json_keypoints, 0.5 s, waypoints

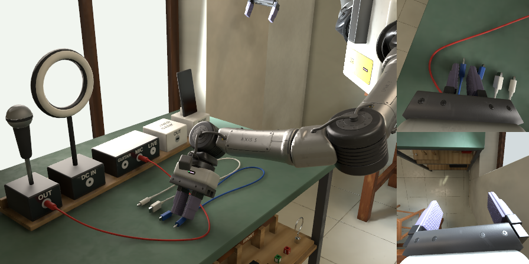R 351 -448 359, 32 30 -90, 85 -51 13, 94. L 591 459 26, 32 55 -77, 87 -50 0, 20. Base. Camera 526 1212 529, 4 -92 -38, -100 -4 0
{"right": {"points": [312.9, -484.1, 466.5, 302.7, -418.7, 351.3, 399.9, -476.3, 366.4]}, "left": {"points": [553.0, 392.9, 119.2, 608.1, 449.0, 26.5, 573.8, 468.7, 26.5]}, "base": [0.0, 0.0, 0.000]}

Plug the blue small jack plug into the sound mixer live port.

{"right": {"points": [313.1, -484.0, 466.5, 302.8, -418.7, 351.3, 400.1, -476.3, 366.4]}, "left": {"points": [552.6, 393.2, 113.0, 599.4, 454.1, 20.3, 582.1, 464.1, 20.3]}}
